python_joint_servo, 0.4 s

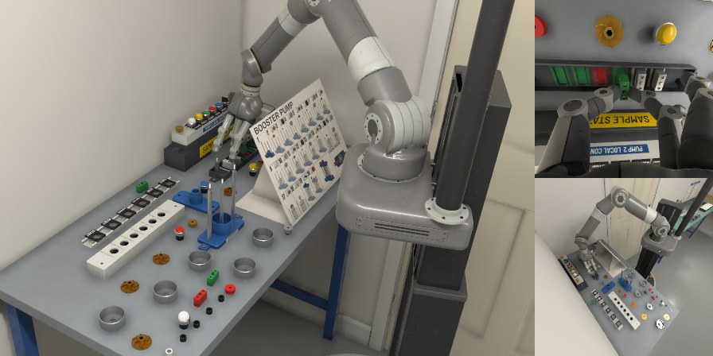R joints 56 55 11 85 -14 44 -131, 506 -455 924, 13 4 -99, 32 94 8, 9, tips 0 -17 176, 30 95 175, 0 16 178, -30 99 175. Torso joints 892. Base. Camera 140 1292 1903, 13 -84 -53, -98 -19 6
arm.servo_j([0.974, 0.956, 0.184, 1.489, -0.240, 0.763, -2.279])
arm.gripper.move(0.009)
arm.move_thumb(0.000, -0.017, 0.176)
arm.move_index(0.030, 0.095, 0.175)
arm.move_middle(0.000, 0.016, 0.178)
arm.move_ring(-0.030, 0.099, 0.175)
torso.move(0.892)
base.move(0.000, 0.000, 0.000)

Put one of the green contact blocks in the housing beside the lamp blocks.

arm.servo_j([0.975, 0.989, 0.181, 1.478, -0.238, 0.729, -2.272])
arm.gripper.move(0.000)
arm.move_thumb(0.000, -0.011, 0.173)
arm.move_middle(0.000, 0.005, 0.174)
